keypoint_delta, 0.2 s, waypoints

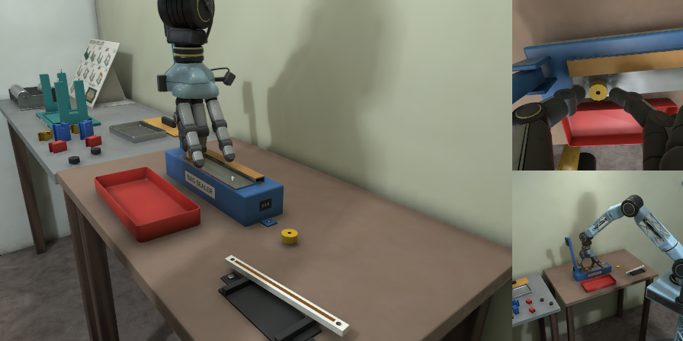R -134 260 818, -1 100 0, 48 0 -88, 33, tips 0 -29 176, 30 124 158, 0 27 178, -30 118 163. Camera 355, 0 36 93, 100 -1 0

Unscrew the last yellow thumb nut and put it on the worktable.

R500507500498499503502499496t500500500i500501498m500500500r500503497
